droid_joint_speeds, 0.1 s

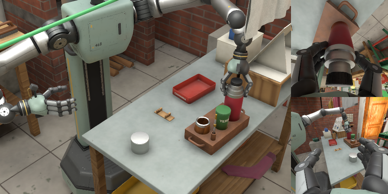R joints -22 73 36 101 -59 72 135, 432 -355 285, 16 99 0, 99 -16 -1, 100, tips 0 -59 145, 23 58 147, 0 58 147, -23 57 146. L joints 118 43 -118 74 -65 28 -15, 682 301 184, 24 -27 -93, 78 63 1, 70, tips 0 45 145, 23 -37 147, 0 -43 147, -23 -37 147. Torso joints 623. Base. Camera 1588 -788 1171, -66 45 -60, 57 82 0

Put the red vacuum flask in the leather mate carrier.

[0.01, 0.01, -0.02, 0.00, 0.02, 0.00, 0.01, 0.20, 0.000, 0.000, 0.000, 0.000, 0.000, 0.000, 0.000, 0.000, 0.000, 0.000, 0.000, 0.000, -0.02, 0.00, 0.00, 0.00, 0.01, -0.01, 0.00, 0.56, 0.000, 0.000, 0.000, 0.000, 0.000, 0.000, 0.000, 0.000, 0.000, 0.000, 0.000, 0.000, -0.001, 0.000, 0.000, 0.00]
